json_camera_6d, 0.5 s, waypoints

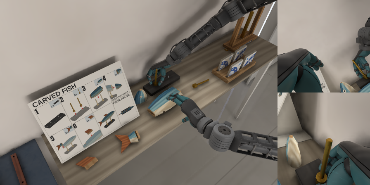R 92 -56 1222, -13 90 41, -96 -22 17, 30, tips 15 24 124, 24 68 125, 6 71 125, -10 40 66. L 168 66 926, -44 5 90, 42 90 15, 96, tips 15 12 123, 21 -106 124, 4 -106 125, -13 -107 122. Base. Camera 1716, 0 -66 -75
{"right": {"position": [0.092, -0.056, 1.222], "rotation": [-0.249, 0.374, -0.893, -0.959, -0.223, 0.174], "gripper": 0.030, "thumb": [0.015, 0.024, 0.124], "index": [0.024, 0.068, 0.125], "middle": [0.006, 0.071, 0.125], "ring": [-0.010, 0.040, 0.066]}, "left": {"position": [0.168, 0.066, 0.926], "rotation": [0.798, -0.438, 0.414, 0.415, 0.897, 0.150], "gripper": 0.096, "thumb": [0.015, 0.012, 0.123], "index": [0.021, -0.106, 0.124], "middle": [0.004, -0.106, 0.125], "ring": [-0.013, -0.107, 0.122]}, "base": [0.000, 0.000, 0.000]}

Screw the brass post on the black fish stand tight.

{"right": {"position": [0.090, -0.056, 1.222], "rotation": [-0.249, 0.374, -0.893, -0.959, -0.223, 0.175], "gripper": 0.002, "thumb": [0.017, 0.048, 0.118], "index": [0.022, 0.054, 0.122], "middle": [0.005, 0.058, 0.121], "ring": [-0.010, 0.040, 0.060]}, "left": {"position": [0.168, 0.066, 0.926], "rotation": [0.798, -0.438, 0.414, 0.415, 0.897, 0.150], "gripper": 0.096, "thumb": [0.015, 0.012, 0.123], "index": [0.021, -0.106, 0.124], "middle": [0.004, -0.106, 0.125], "ring": [-0.013, -0.107, 0.122]}, "base": [0.000, 0.000, 0.000]}
